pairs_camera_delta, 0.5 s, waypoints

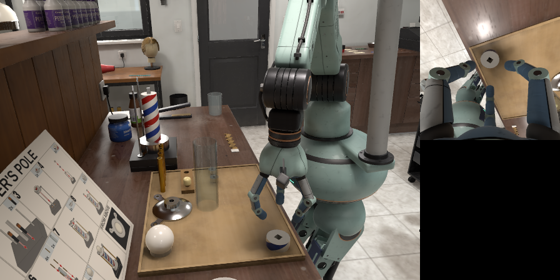R 144 142 669, 3 93 38, -74 -23 63, 60, tips 0 -38 146, 33 19 146, -33 19 146. Base. Camera 494, -3 -92 -39

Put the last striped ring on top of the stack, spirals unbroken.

position x=+2 y=+68 z=+28 rotation rx=-0.2 ry=-0.8 rz=-0.4 grip=+1 thumb thumb_x=+0 thumb_y=-1 thumb_z=+0 index index_x=+0 index_y=+0 index_z=+0 middle middle_x=+1 middle_y=+0 middle_z=+0
